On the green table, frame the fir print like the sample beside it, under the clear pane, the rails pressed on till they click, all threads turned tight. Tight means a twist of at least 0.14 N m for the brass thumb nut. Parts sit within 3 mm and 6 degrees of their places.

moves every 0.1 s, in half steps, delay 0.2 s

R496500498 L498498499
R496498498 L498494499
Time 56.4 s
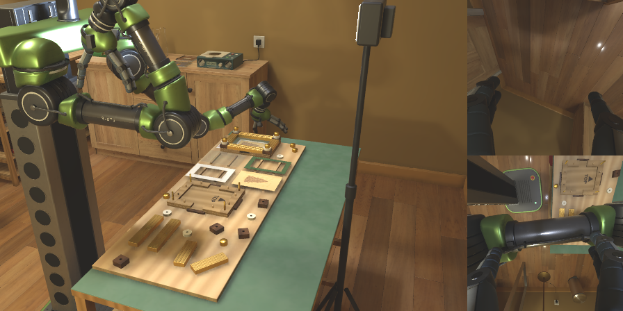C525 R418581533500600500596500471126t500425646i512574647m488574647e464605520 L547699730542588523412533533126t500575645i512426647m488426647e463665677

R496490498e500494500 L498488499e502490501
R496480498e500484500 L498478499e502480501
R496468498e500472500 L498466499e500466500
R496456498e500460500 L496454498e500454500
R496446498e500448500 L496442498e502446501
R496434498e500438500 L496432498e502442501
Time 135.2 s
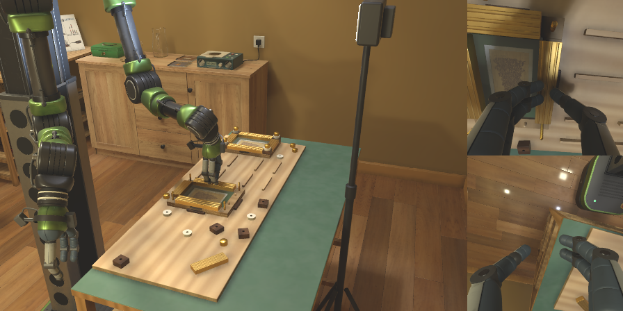C525 R405659449500600500504500600042t500470645i512529647m488529647e374616546 L485674573501600499538500593008t500516646i512490646m488492646e426610625

L502542510t500499500i500503501
hold
Lt500499500i500503501
hold
Lt500499500
Li500498501m500499501
L503530512t500494498i500501500m500501500
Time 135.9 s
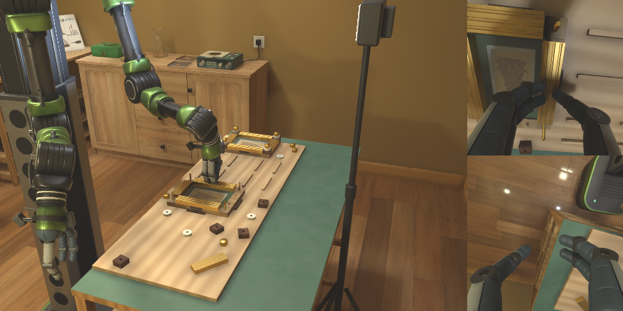C525 R404659449500600500504500600042t500470645i512529647m488529647e374616546 L485674572501600499538500593008t500520646i512494645m488495645e426610625

L503512512t500490497i500504499m500504499
R516500504500498500500 L503488514493500495500t500493498i500502500m500503500
R532500511500494500500 L502466516482500481500t500500499i500493501m500492501
R550502521500490500500 L501444522469490470500t500511501i500480502m500479502
R560502528498488499500 L501432533463470465500t500515502i500478502m500476502
R569504531498486499500 L503440540459442469500t500512501i500484501
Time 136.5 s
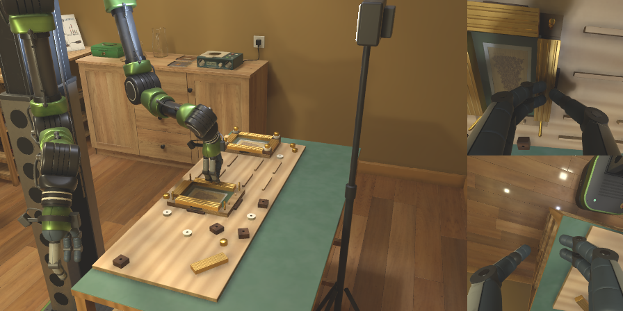C525 R408659450500600500502500600042t500470645i512529647m488529647e374617546 L486672574505600495538503593007t500516644i512491645m488492645e424612627

R581504534498484499500 L505458539452414480500m500491500
R591506536500482500500 L508474534446394490500
R599508538500482500500 L509484530440386498500
R598508539500482500500 L509488530439384507500
R598506539501482498500 L508488532439384515500
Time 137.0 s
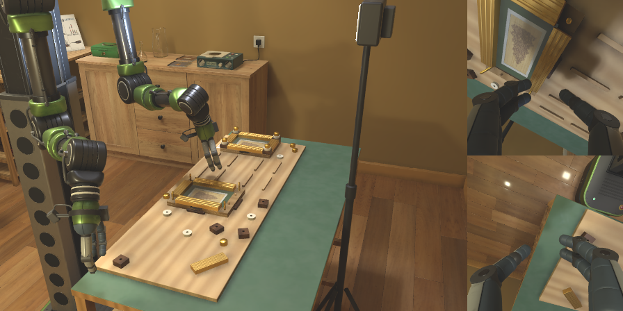C525 R422660456500600499492501600042t500470645i512529647m488529647e374616546 L488663580529592474496529596042t500530645i512472647m488471647e415615640

R596506541501480498500 L508488534442384523500
R596506541501480498500 L508488534446386531500
R596506541500480500500 L509488534449388537500
R597508539500482500500 L511488535454388541500
R599506538500482500500 L514488534461386546500
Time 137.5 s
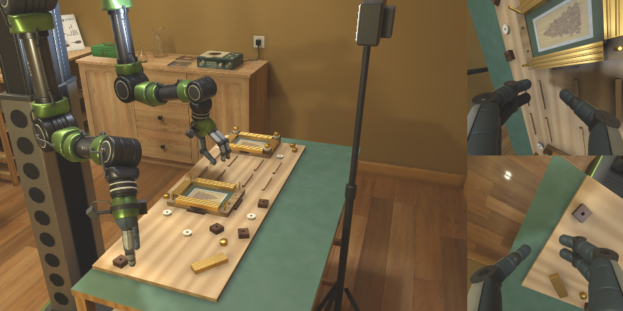C525 R441661463500600499480501598042t500470645i512529647m488529647e377616542 L490660585542585467431553548042t500530645i512471647m488471647e411616647

R598506539501482498500 L516488535468386554500
R598506539501480498500 L515488532475384559500
R597508539501480498500 L515488532481382561500
R597508539501480498500 L514490530488378560500
R595510538501480498500 L512490529493376558500
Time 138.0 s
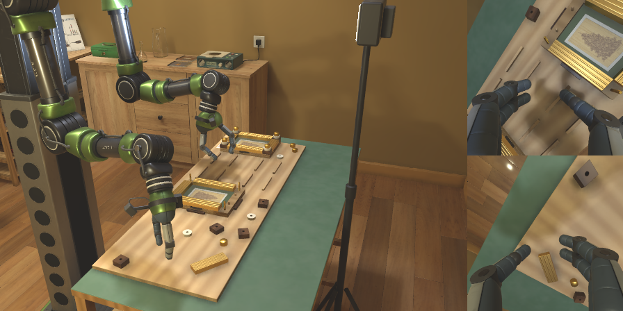C525 R461663470500600499467501595042t500470645i512529647m488529647e384615538 L493658592535591478408528472042t500530645i512471647m488471647e413616647

R593516537500480500500 L511492526499374554500
R587522535500480500500 L511492524503372549500
R578528531500484500500 L510494522506372542500
R564532527501486498500 L508496521504374532500
R548536520 L507500525502392520500
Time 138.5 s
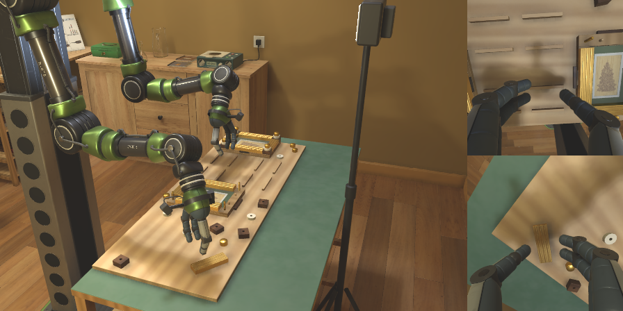C525 R479666477499600500455500589042t500470645i512529647m488529647e394614534 L495657597511599495456500410042t500530645i512471647m488471647e417616647

R535536515 L510506533502424510500
R521532511 L510510533500458504500
hold
L503506514500494500500
hold
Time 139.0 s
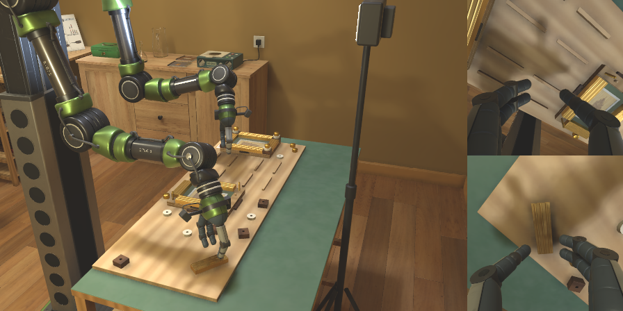C525 R488673480500600500451500587042t500470645i512529647m488529647e401612533 L497658602500600500513500401042t500530645i512471647m488471647e415616648

hold
L497498501
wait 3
R498500499 L498500499
hold
hold
R498498499
hold
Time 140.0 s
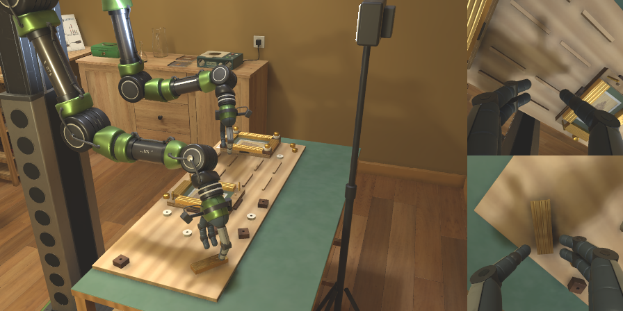C525 R488674480500600500451500587042t500470645i512529647m488529647e401612533 L498658603500600500514500401042t500530645i512471647m488471647e414616648

hold
R498512499
R496526498
R496538498
R496538498t500504500i500496500m500495500
R498526499t500505500i500495500m500494500
R497514501t500505500i500495500
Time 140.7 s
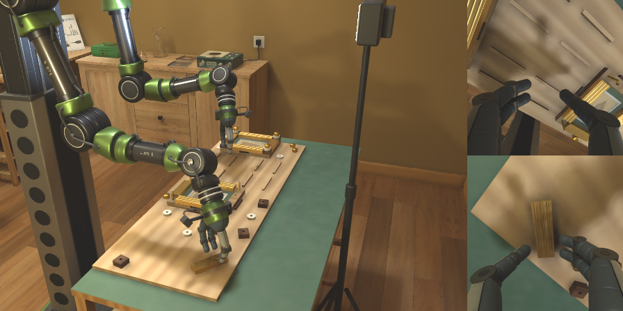C525 R488677480500600500451500587042t500470645i512529647m488529647e402611532 L498658603500600500514500401042t500530645i512471647m488471647e414616648

Rt500505500i500495500m500494500
Rt500505500i500495500m500494500
Rt500505500i500495500m500494500
Rt500499500i500495500m500499500
Rt500504499i500497499m500496499
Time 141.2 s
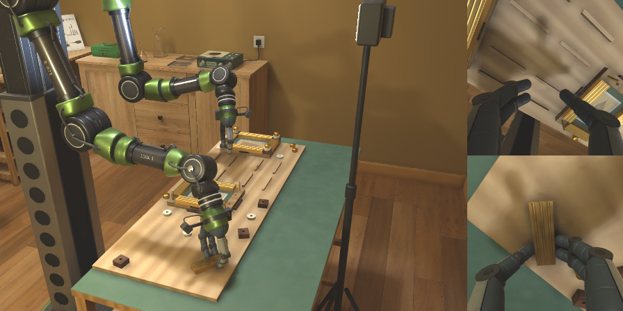C525 R488681480500600500451500587029t500477645i512522647m488522647e402611532 L498658603500600500514500401042t500530645i512471647m488471647e414616648

Rt500508497i500495498m500493497
Rt500513496i500493497m500491497
R499496502
R500478506m500491497
R502460520i500492497
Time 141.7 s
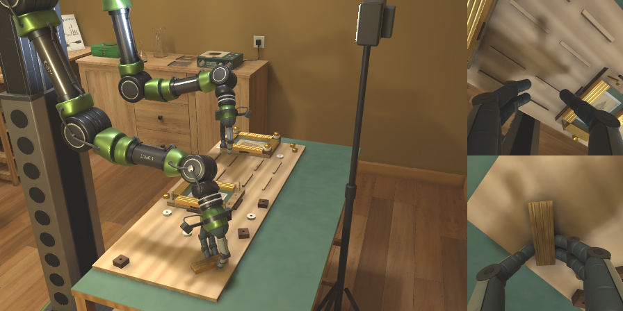C525 R488681480500600500451500587026t500477645i512521647m488520647e402611532 L498658603500600500514500401042t500530645i512471647m488471647e414616648

R507448555499490502500
R513446592499478502500
R520452628499466502500
R523460646500460500500
R524468658500458500500
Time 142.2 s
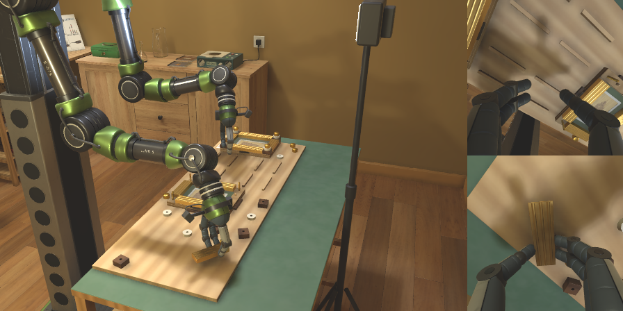C525 R489674486500600500448500585025t500478645i512520646m488520647e400612535 L498658603500600500514500401042t500530645i512471647m488471647e414616648

R525472661500458500500
R525474661502460501500
R525474661502460501500
R525474661502458501500
R525476661503456499500
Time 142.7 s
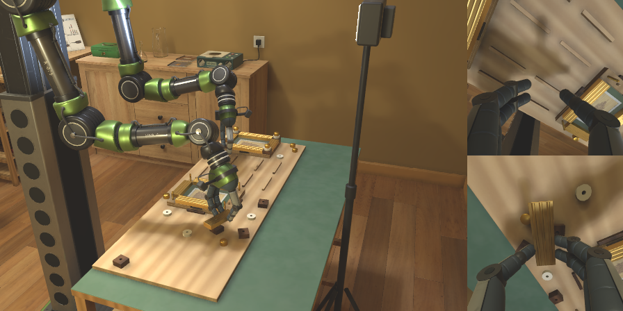C525 R494668515500600499427501568025t500478645i512520646m488520647e396614542 L498658603500600500514500401042t500530645i512471647m488471647e414616648

R524484658503456499500
R523496646503460499500
R517514614500470500500
R511530576
R504528541
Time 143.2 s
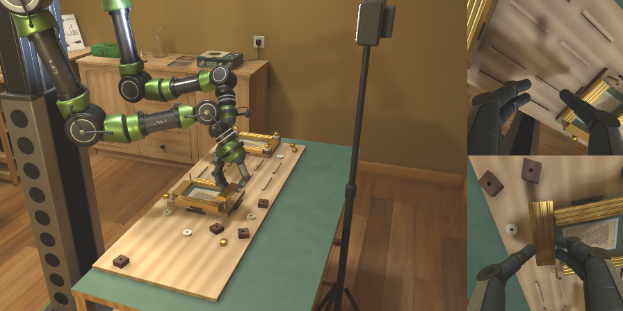C525 R500664546500600499411500545025t500478645i512520646m488520647e398613547 L498658603500600500514500401042t500530645i512471647m488471647e414616648

R501518518
R498506506503500499500
hold
hold
hold
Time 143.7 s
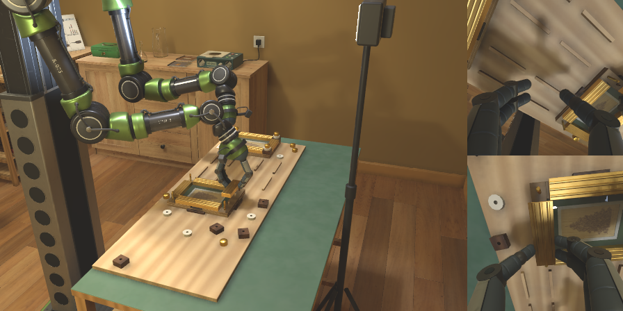C525 R501669556500600499407500538025t500478645i512520646m488520647e400613549 L498658603500600500514500401042t500530645i512471647m488471647e414616648

R499518497
R499536497
R499548497500498500500
R499546497
R498532499
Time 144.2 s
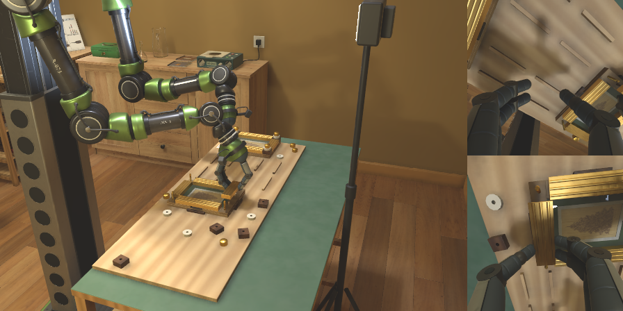C525 R501671555500600500408500538025t500478645i512520646m488520647e399613549 L498658603500600500514500401042t500530645i512471647m488471647e414616648

hold
hold
hold
hold
Rt500505499i500496500m500495499
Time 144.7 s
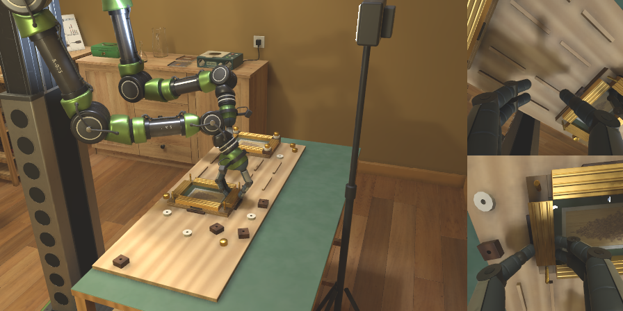C525 R501677555500600500407500537025t500478645i512520646m488520647e400613549 L498658603500600500514500401042t500530645i512471647m488471647e414616648

Rt500501500i500500501m500500501
Rt500499500i500502500m500502500
Rt500497500i500503500m500503500
Rt500496499i500504499m500504499
Rt500496500
Rt500498500m500504500
Ri500502500
R498492499
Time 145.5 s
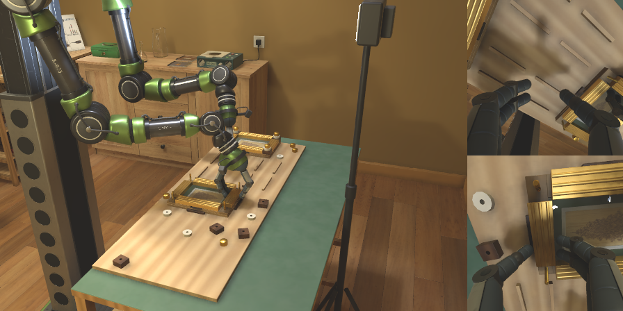C525 R501677555500600500407500537035t500473645i512525646m488525646e400613549 L498658603500600500514500401042t500530645i512471647m488471647e414616648

R498480499t500499500
R498472499t500504500i500496501m500495500
R498470499
R497478497t500504500i500496500m500495500
R495486491t500504500i500495500m500495500
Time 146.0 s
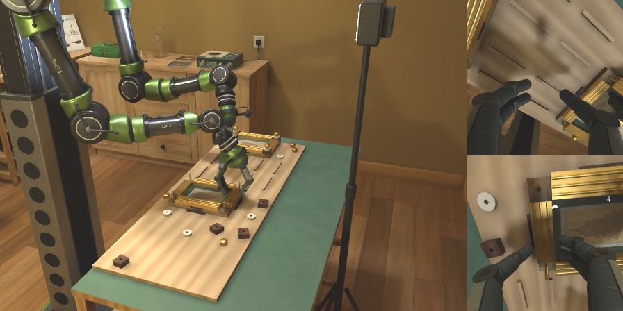C525 R501674555500600500407500537034t500474645i512525647m488525647e400613549 L498658603500600500514500401042t500530645i512471647m488471647e414616648

R493494486t500504500i500495500m500495500
R490498483t500504500i500495500m500495500
R490498483t500504500i500495500m500495500
R490500483t500504500i500495500m500495500
R491502485t500504500i500495500m500495500
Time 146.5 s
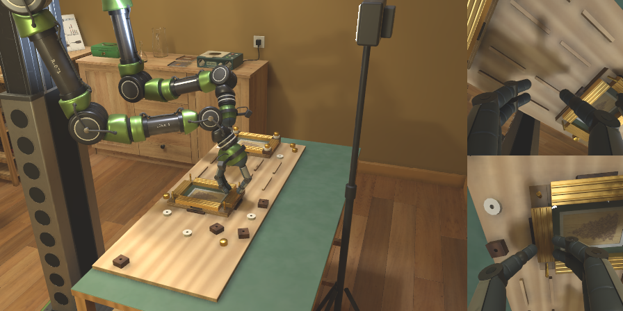C525 R500672553500600500407500537021t500480645i512518647m488517647e399613549 L498658603500600500514500401042t500530645i512471647m488471647e414616648

R493508491t500504500i500495500m500495500
R495514496t500504500i500495500m500494500
R496520498t500504500i500495500m500494500
R498522499t500504500i500494500m500494500
R498530499t500504500
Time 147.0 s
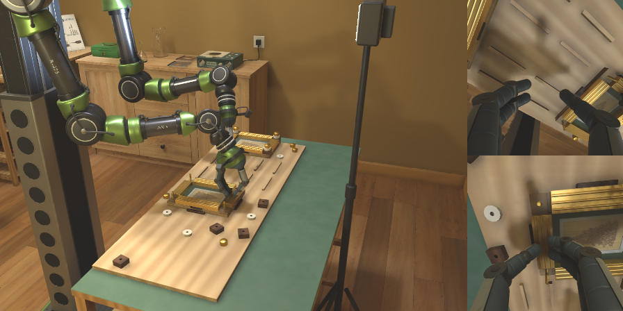C525 R499673551500600500407500537009t500486645i512511647m488511647e397613548 L498658603500600500514500401042t500530645i512471647m488471647e414616648

R499536497t500504500i500494500m500495500
R501540498t500504500
R501542498t500505500
Rt500501499i500498499m500498499
Rt500505498i500494498m500494498
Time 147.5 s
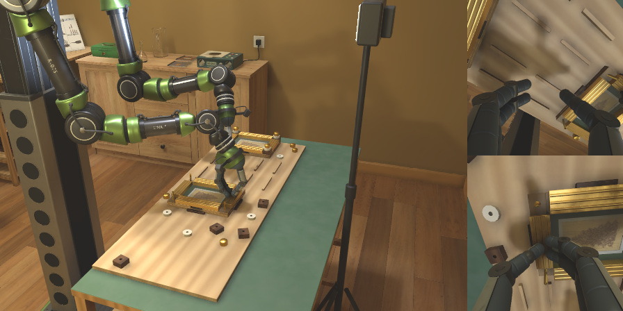C525 R499674551501600500407501537001t500490646i512509647m488508647e398613548 L497658604500600500514499401042t500530645i512471647m488471647e414616648

Rt500509496i500491497m500491497
Rt500511496i500489497m500489497
Rt500508497
hold
R492540499
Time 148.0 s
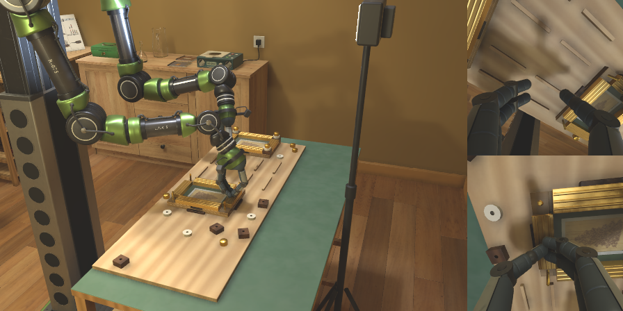C525 R500674551501600500407501537000t500496643i512504644m488504644e398613548 L497658604500600500514500401042t500530645i512471647m488471647e415616648

R494544500
R494546500
hold
hold
hold
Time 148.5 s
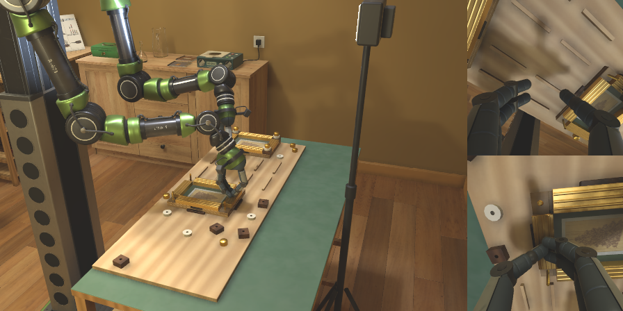C525 R500674551502600499407502537000t500496643i512504644m488504644e398613548 L497658604500600500514500401042t500530645i512471647m488471647e415616648

R492522499i500495499
R493496497t500502499i500498500m500498500 L504502495500506500500
R490472493t500490502i500510502m500510502 L502502479500534500500
R480452485501504503500t500476502i500525502m500525502 L499502462501568498500
R453442458500526500500t500476503i500524502m500525502 L491500444498602490500
R421448430500552500500t500484501 L486500435493622480500
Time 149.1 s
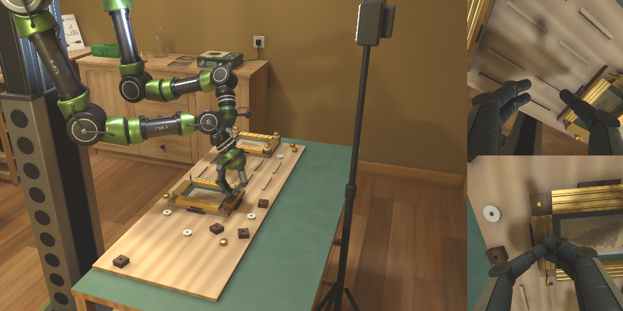C525 R500673551500600500407500537000t500491644i512508645m488507645e397614548 L498659602500600500506500400042t500530645i512471647m488471647e415616648

R392470400500576500500 L484502430492632468500
R379486386500590500500i500503500 L485504428490634461500
R372498376500594500500 L487506427493634454500
R370502376500596500500 L487506427495634450500
R369504373499596502500 L487506429501632446500
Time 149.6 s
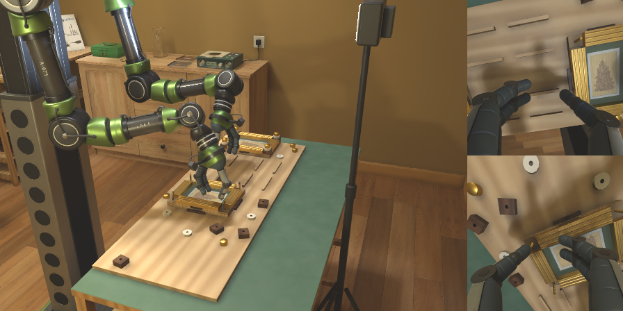C525 R483666536500600501428500570042t500470645i512529647m488529647e386616546 L496659590514599492432504427042t500530645i512471647m488471647e422615644

R368506375499596502500 L487506429505630441500
R367506374497594501500 L487504429512628440500
R367506374497594501500 L487504429520628443500
R367506374497594501500 L487504427528626449500
R369508373499596502500 L489504428537624455500
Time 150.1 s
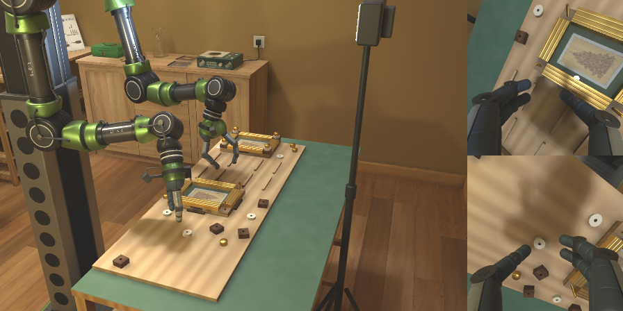C525 R459667511501600501483499599042t500470645i512529647m488529647e372616546 L495660576535590472407537503042t500530645i512471647m488471647e422614640

R373514379499600502500 L490504426543622460500
R382520385499600502500 L492504427548622464500
R402530409499576502500 L492502427555624473500
R427538432499546502500 L492502427560626482500
R456532460 L492502427562628492500
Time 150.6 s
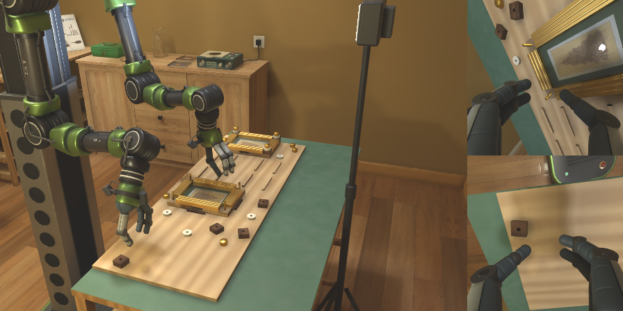C525 R434669488501600501546499589042t500470645i512529647m488529647e368616549 L493661561534587465456547576042t500530645i512471647m488471647e424613632

L493502425561630495500
L492502427556632500500
L492502427552634505500
L494502428547634511500
L494502428542636513500
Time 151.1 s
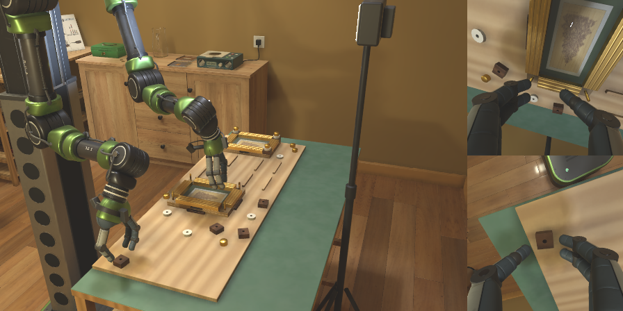C525 R427674481500600501558499582042t500470645i512529647m488529647e369616549 L492662546514597481537513592042t500530645i512471647m488471647e430606615

L494502432531636509500
L492504436518638503500
L491506440506638500500
L491508444501638498500
L491510449498638499500
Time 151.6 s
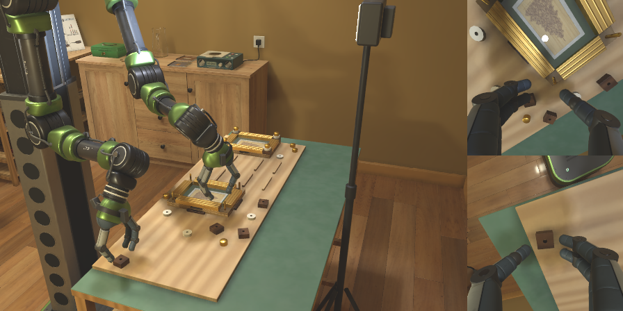C525 R427674481500600501557499582042t500470645i512529647m488529647e369616549 L490663533499600500596501529042t500530645i512471647m488471647e432599604

L494512452496634498500
L496516448496624498500
L496526444496606498500
L496540448496574498500
L495550456
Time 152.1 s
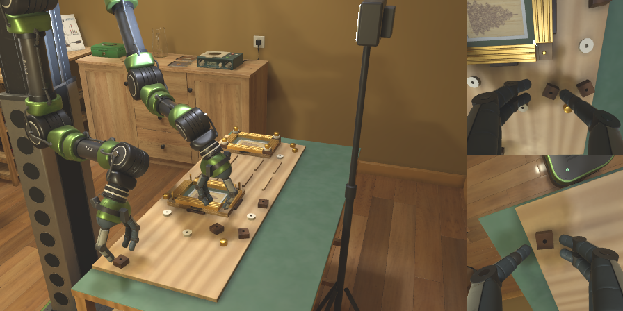C525 R427674481500600500557499582042t500470645i512529647m488529647e369616549 L489665523499600501586501450042t500530645i512471647m488471647e431601606

L496542474
L497526488497506501500
L496510498
hold
hold
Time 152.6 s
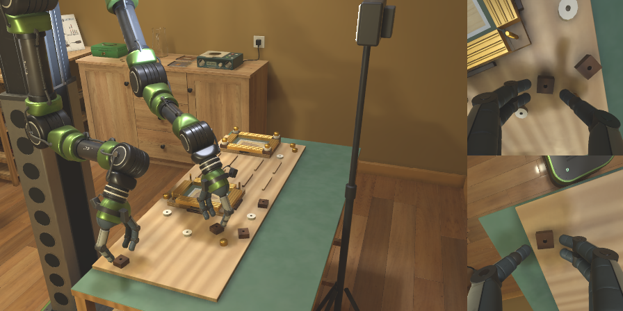C525 R427674481500600501557499582042t500470645i512529647m488529647e369616549 L488674515500600500566500425042t500530645i512471647m488471647e434597601

hold
hold
R499512502497498501500 L502512501500498500500
R498524504 L504524502500496500500
R498534504 L504534502
R497534503t500504500i500495500m500495500 L501536503t500496500i500505500m500505500
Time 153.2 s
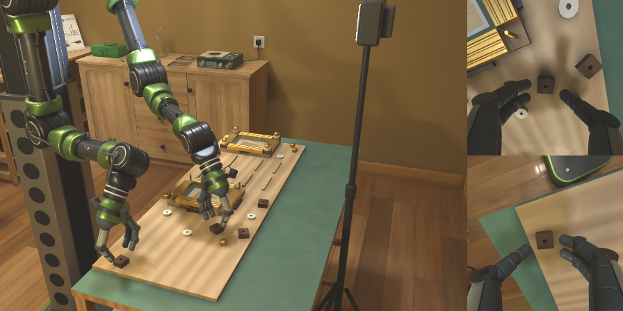C525 R427674481500600500557500582042t500470645i512529647m488529647e369616549 L488674515500600500566500424042t500530645i512471647m488471647e435597601

R497526501500498500500t500505500 L498526504t500495500
Rt500505500i500495500m500495500 Li500505500m500505500
Rt500505500i500495500m500495500 Lt500495500i500505500m500505500
Rt500505500i500495500m500495500 Lt500495500i500505500m500505500
R498498504t500505500i500495500m500495500 Lt500495500i500505500m500505500
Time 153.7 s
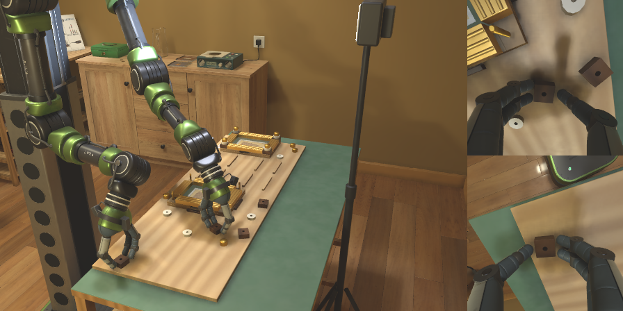C525 R427680481500600500556500583035t500474645i512525647m488525647e369616549 L489680515500600500567500426035t500527645i512475647m488475647e436594599

Rt500501500i500499500m500499500 Lt500501500i500502500m500502500
Rt500504499i500497499m500496499 Lt500496499i500503499m500503499
Rt500509497i500493498m500493498 Lt500492497i500506498m500506498
Rt500512496i500491497m500491497 Lt500488496i500508497m500508497
R501494503t500511496 L499496502
R504474506495500496500t500511496i500490497m500490497 L497482507i500509497m500509497
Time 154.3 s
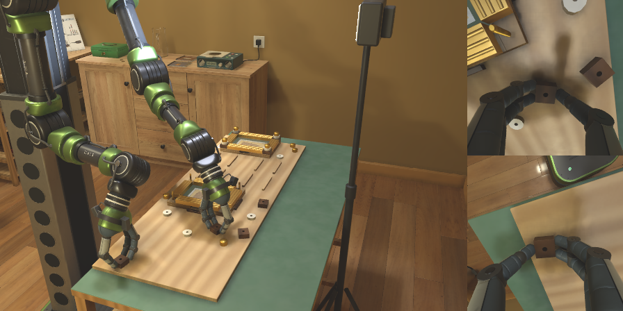C525 R427680481500600500556500583027t500478646i512521647m488521647e369616549 L488680515500600500567500426026t500523645i512479647m488479647e436594599

R512454514491504492500 L495468513498498499500
R527440529484522482500 L492456525
R543440547481546473500 L486450538501494498500
R559450560484578461500 L480450557501490498500
R570460566491602450500 L472450575500486500500
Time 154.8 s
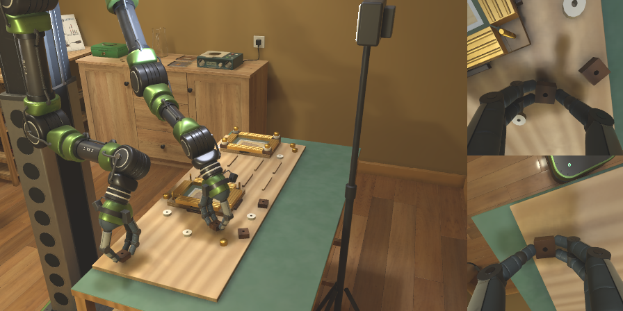C525 R429675482503600496558501581025t500479645i512521647m488521647e367616550 L488677516500600499567500426025t500522645i512480646m488480646e434597602

R578470572503616442500 L466458590500482500500
R585474577516622437500 L464464600500480500500
R589478583529620432500 L463470604500480500500
R593478587541618433500 L461472607500480500500
R595480588555616443500 L461474607502480501500
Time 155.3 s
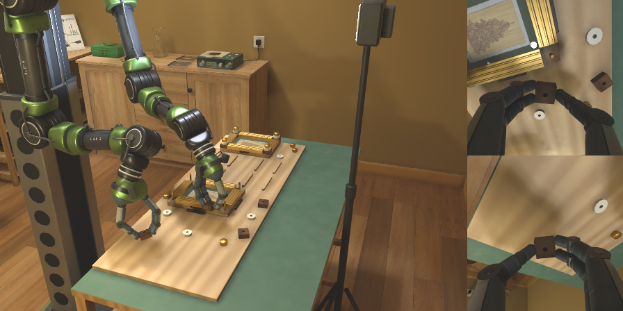C525 R443667494527594480592480532025t500479645i512521647m488521647e367616549 L483668530500600499574499432025t500522645i512480646m488480646e426607616

R600478588567614455500 L460476609502478501500
R600478586575614471500 L461478607502478501500
R603478585578614485500 L461480607502478501500
R605476586578618500500 L461482607502480501500
R605478586574620514500 L461482607500480500500
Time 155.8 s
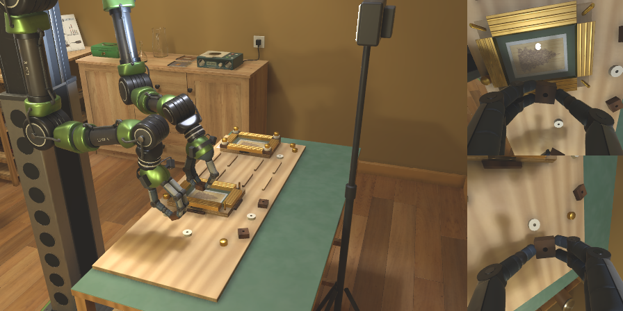C525 R462663510545587480572451451025t500479645i512521647m488521647e371616547 L476663550501600499582499443025t500522645i512480646m488480646e416614634

R600478581566622524500 L461486607500478500500
R593484578559624529500 L463490604500478500500
R584490573547618533500 L466500590500480500500
R579498566535606536500 L472508575502486501500
R564516553522576535500 L478520558502492501500
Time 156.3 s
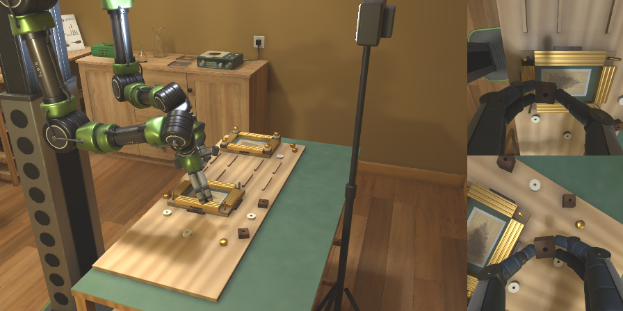C525 R481660526527596492509489401025t500479645i512521647m488521647e387615541 L469660570501600499590499456025t500522645i512480646m488480646e406616651

R550530541512544533500 L485526541
R530530526 L492522525
R514518513503506512500
L496504505
hold
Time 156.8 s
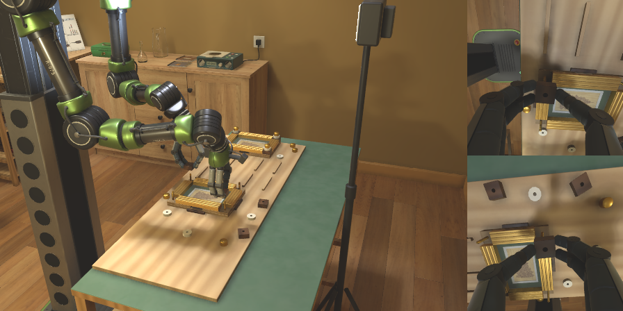C525 R493663536502600499462500407025t500479645i512521647m488521647e401612539 L465663582500600500592500461025t500522645i512480646m488480646e400616660

hold
hold
R502508501 L500510500500496500500
R504518502499502497500 L502520501500494500500
R504528502 L502532501
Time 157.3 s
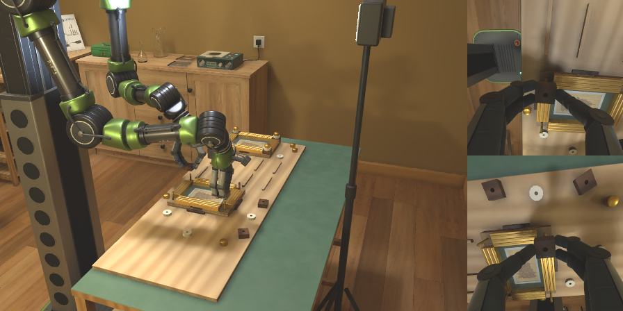C525 R494664536500600500461500408025t500479645i512521647m488521647e403612539 L465664582500600500592500461025t500522645i512480646m488480646e400616660

R500532500 L499534502
R498526499 L497526501
L497516501
hold
hold
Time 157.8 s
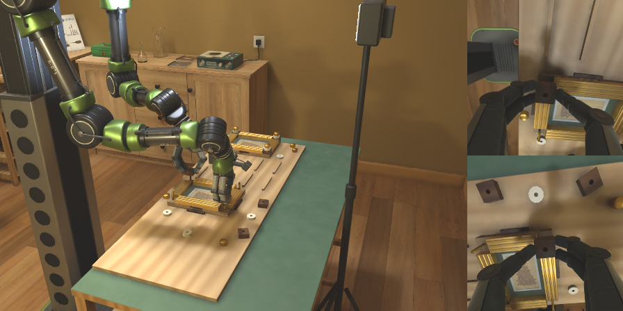C525 R494669536501600500461500408025t500479645i512521647m488521647e403612539 L465669582500600500593500464025t500522645i512480646m488480646e400616660

hold
hold
R497486501
R496468500
R497466501
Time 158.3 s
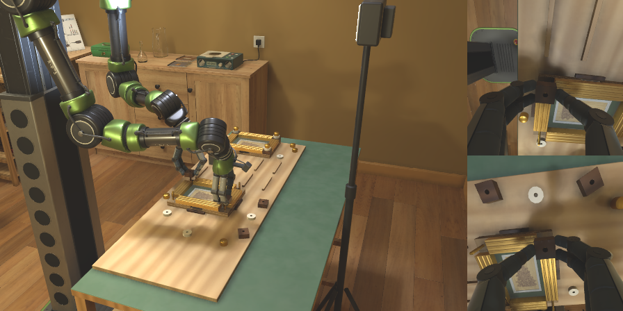C525 R495669536501600500461500408025t500479645i512521647m488521647e403612539 L465670582500600500593500464025t500522645i512480646m488480646e400616660

R497474501t500510498 L497498501
hold
hold
hold
hold
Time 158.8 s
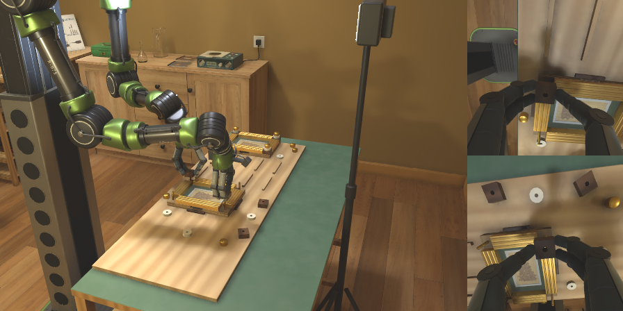C525 R494665536501600500461500408025t500478645i512521647m488521647e403612539 L465670582500600500593500464025t500522645i512480646m488480646e400616660

R496506500498496495500
R495512502494496489500
R493524501494496489500
R495528502
R497524501
R499514502
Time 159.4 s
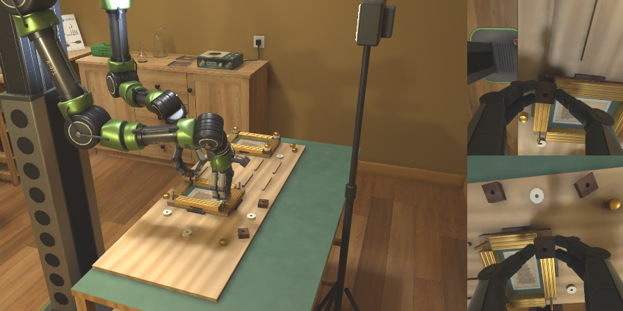C525 R494666536504600498462499407025t500478646i512521647m488521647e400612540 L465670582500600500593500464025t500522645i512480646m488480646e400616660

hold
hold
R497500501
hold
R497502501 L497502501
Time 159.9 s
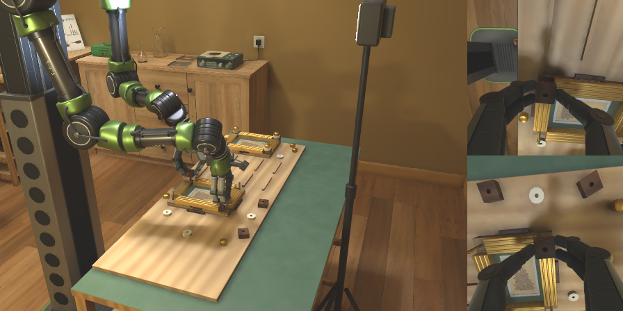C525 R494670536506600497463499407025t500478646i512521647m488521647e400613540 L465670582500600500593500464025t500522645i512480646m488480646e400616660

R498512499 L497514501
R498524499t500508498i500493498m500493498 L497526501t500493498i500507498m500507498
R498524499t500503499i500498499m500498499 L497524501t500498499i500502499m500502499
Rt500499500i500501500m500501500 L499516502t500501500i500499500m500499500
Rt500498500i500502500m500502500 Lt500502500i500498500m500498500
Rt500497500i500503500m500503500 Lt500503500i500497500m500497500
